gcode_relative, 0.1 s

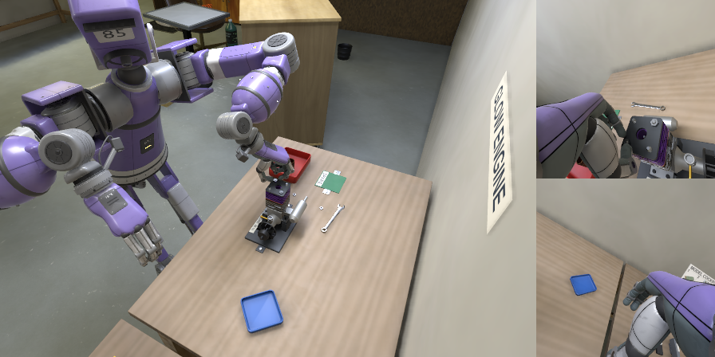R 428 -273 261, -1 0 -100, 100 -1 -1, 69, tips 15 5 125, 21 89 125, 4 89 126, -12 89 122. L 468 125 158, 0 -1 -100, -61 -79 1, 5, tips 18 -33 107, 18 -62 108, 6 -43 74, -10 -41 66. Base. Camera 876 -425 796, -46 58 -68, 79 61 -1

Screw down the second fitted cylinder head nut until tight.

T1 G91 G1 X0.0 Y0.0 Z0.0 A0.0 B0.0 C0.0 S69.1
T2 G91 G1 X-0.6 Y-0.4 Z-0.7 A-0.2 B-0.3 C8.4 S5.0
